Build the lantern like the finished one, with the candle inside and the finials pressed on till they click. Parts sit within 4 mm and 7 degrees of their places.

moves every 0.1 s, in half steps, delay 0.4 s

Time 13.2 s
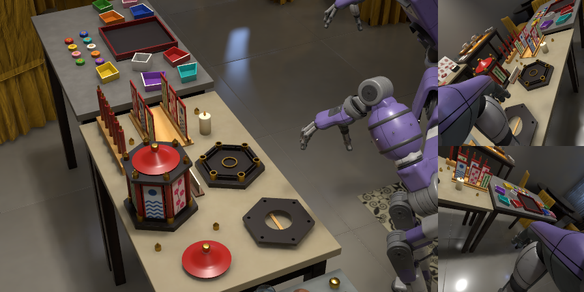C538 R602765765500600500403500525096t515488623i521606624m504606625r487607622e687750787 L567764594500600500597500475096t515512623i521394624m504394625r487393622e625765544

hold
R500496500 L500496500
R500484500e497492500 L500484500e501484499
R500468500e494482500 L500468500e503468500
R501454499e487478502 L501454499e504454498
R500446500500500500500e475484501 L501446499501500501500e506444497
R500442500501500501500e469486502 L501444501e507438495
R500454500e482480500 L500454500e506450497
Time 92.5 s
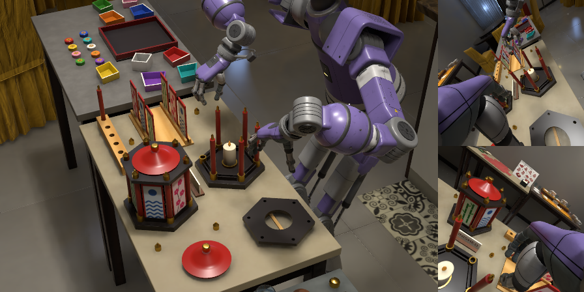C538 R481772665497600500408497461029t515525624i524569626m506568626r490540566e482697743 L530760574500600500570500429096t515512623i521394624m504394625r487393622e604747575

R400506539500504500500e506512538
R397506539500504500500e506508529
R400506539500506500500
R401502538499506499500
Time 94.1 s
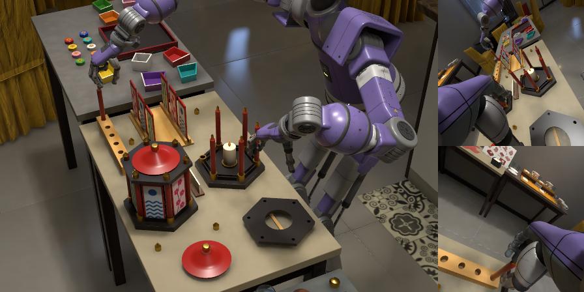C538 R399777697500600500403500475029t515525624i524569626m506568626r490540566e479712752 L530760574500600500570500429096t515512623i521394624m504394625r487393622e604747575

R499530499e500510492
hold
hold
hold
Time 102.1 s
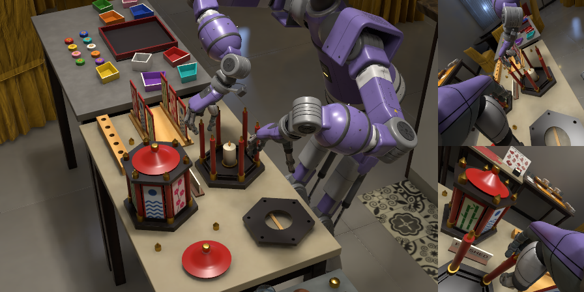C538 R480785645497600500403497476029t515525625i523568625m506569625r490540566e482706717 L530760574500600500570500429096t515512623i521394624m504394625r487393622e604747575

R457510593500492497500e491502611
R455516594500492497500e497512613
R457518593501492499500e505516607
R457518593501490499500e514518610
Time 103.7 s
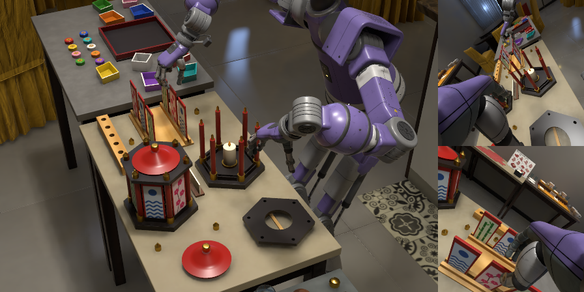C538 R454781701500600500409500458028t515525625i523568625m506569625r490540566e493712783 L530760574500600500570500429096t515512623i521394624m504394625r487393622e604747575

R500530500t500503499i500499500
R500536500t500508498i500496499m500497499r500500499
R500532500t500501500i500499500m500501500r500500501
R500520500t500505499i500497499m500498499r500500499
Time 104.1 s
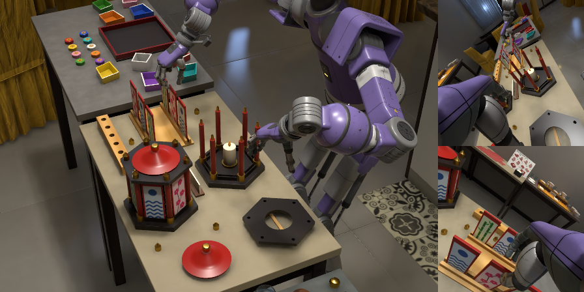C538 R454782701500600500409500458028t515525625i523567625m506569625r490540566e493712783 L530760574500600500570500429096t515512623i521394624m504394625r487393622e604747575

Rt501510498i499495499m500495499r500500497
Rt500498500i500501500m500501500r500500501
Rt500502500i500499500m500499500r500500501
Rt500503501i499497500m498496500r500500502
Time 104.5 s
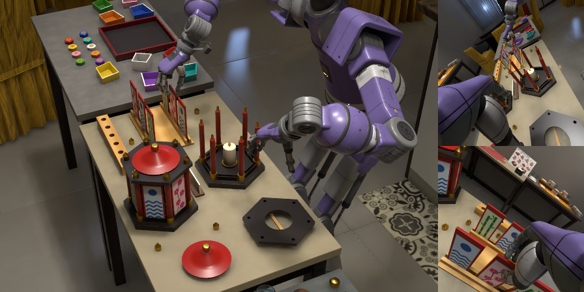C538 R454789701500600500409500458021t515530624i523565625m506568625r490540566e492715782 L530760574500600500570500429096t515512623i521394624m504394625r487393622e604747575

Rt500505501i499497500m498496500
Rt500506500i499497500m499495500
Rt501508499i499496500m499495499
Ri499495500m500495499
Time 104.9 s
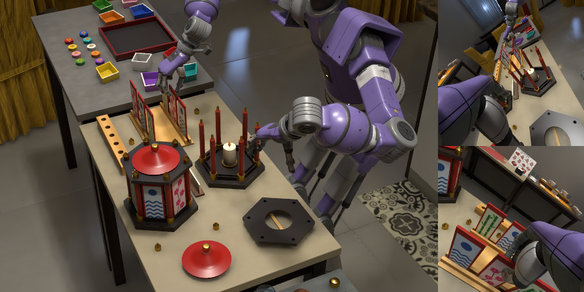C538 R454789701500600500409500458014t516535623i523562625m506564624r490540566e492715782 L530760574500600500570500429096t515512623i521394624m504394625r487393622e604747575

Rt501505499i499495499m500494498
Rt501508498i499493498m500494498
Rt501512496m500494497
Rt501515495i500494498m500493497
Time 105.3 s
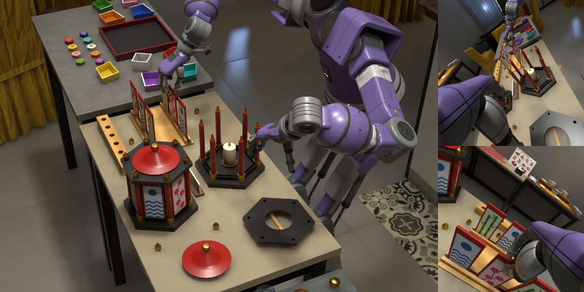C538 R454789701500600500409500458002t516541624i522558625m504559624r490540566e492715782 L530760574500600500570500429096t515512623i521394624m504394625r487393622e604747575

Rt501516494
Rt501516493m501493496
Rt501517493
hold
R500498500
R500478500
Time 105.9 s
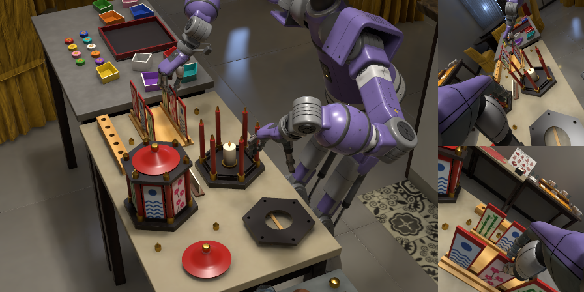C538 R454789701500600500409500458000t516542624i522557625m504557623r490540566e492715782 L530760574500600500570500429096t515512623i521394624m504394625r487393622e604747575

R499458499
R499448499
R501450499e506478505
R503468500e504484504
Re501492501
R499502501
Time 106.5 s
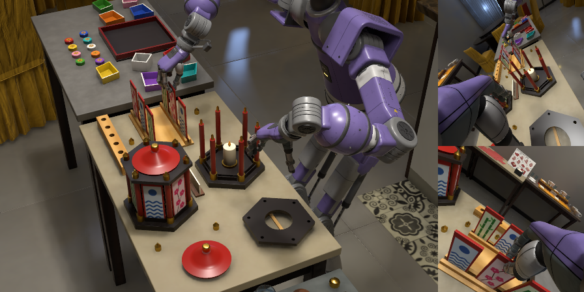C538 R454783701500600500409500458000t516543624i522558625m504557623r490540566e493713783 L530760574500600500570500429096t515512623i521394624m504394625r487393622e604747575

hold
R501500499500498500500
R511498494500492500500
R524494489500484500500
